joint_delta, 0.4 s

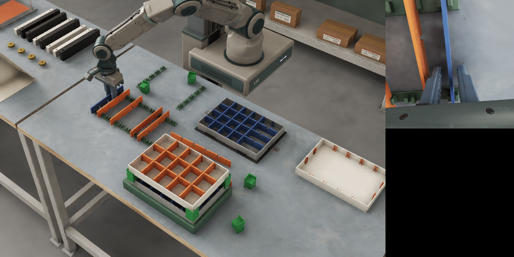R joints 95 51 -36 91 37 51 -57, -214 -491 23, 1 1 -100, -100 -1 -1, 20. Torso joints 529. Base. Camera 1010 -1481 1345, -46 55 -70, 77 63 0

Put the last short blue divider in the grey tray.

R500500500500500500500480 B500500500
